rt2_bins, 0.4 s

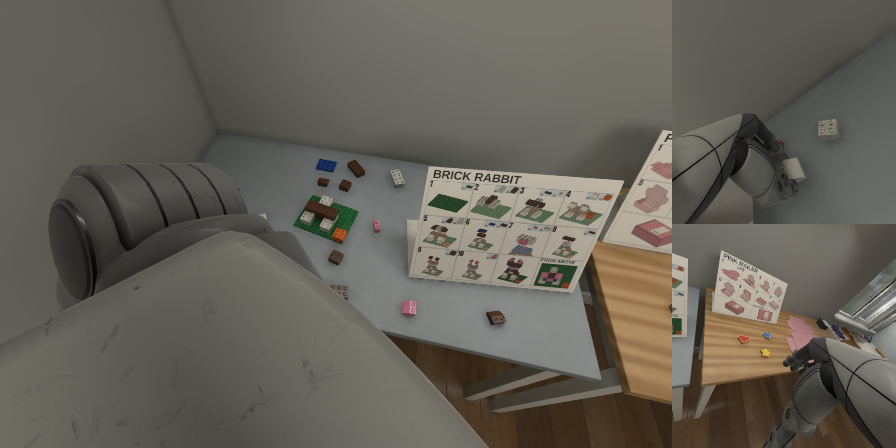R 589 -382 354, 0 0 -100, 100 -2 0, 104, tips 9 -10 133, 25 112 135, 7 113 135, -11 113 131. L 50 619 45, -1 0 -100, 70 -71 0, 14, tips 15 -29 134, 17 -71 135, 7 -49 68, -11 -47 60. Base. Head 55 55. Camera 94 59 766, 33 47 -82, 82 -57 0

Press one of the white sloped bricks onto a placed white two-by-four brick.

0 128 128 128 128 128 128 0 128 128 128 128 128 128 128 128 128 128 128 128 146 123 132 128 128 72 255 128 128 128 128 128 128 128 128 128 128 128 128 128 128 128 128 128
